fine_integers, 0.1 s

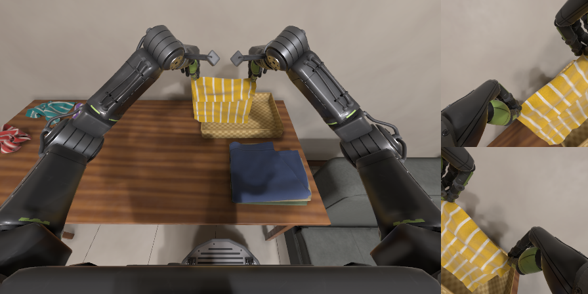R 638 -114 1066, 36 0 -93, 92 15 36, 0, tips 14 37 125, 20 49 125, 5 49 125, -12 46 121, -28 49 109. L 638 85 1069, 36 0 -93, -92 16 -36, 0, tips 14 -41 124, 22 -48 125, 4 -51 126, -13 -47 121, -27 -49 109. Base. Head 0 52. Camera 100 -4 1353, 61 0 -79, 0 -100 0
63770,-11372,106606,18486,21574,3421,0,1419,3691,12472,2041,4868,12496,453,4852,12489,-1205,4645,12120,-2797,4859,10875,63832,8527,106860,-18342,21618,-3414,0,1414,-4146,12414,2183,-4755,12479,374,-5121,12639,-1287,-4698,12117,-2708,-4855,10923,0,0,0,-2,9060

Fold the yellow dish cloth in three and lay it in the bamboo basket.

63734,-11220,106643,18466,21564,3390,0,1676,5701,11705,1967,3881,12078,477,4533,12332,-1205,4638,12120,-2781,4847,10869,63806,8696,106879,-18360,21621,-3449,0,1677,-5838,11733,1988,-3778,12110,469,-4408,12289,-1282,-4725,12154,-2745,-4931,10921,844,-3781,-12,19,9049
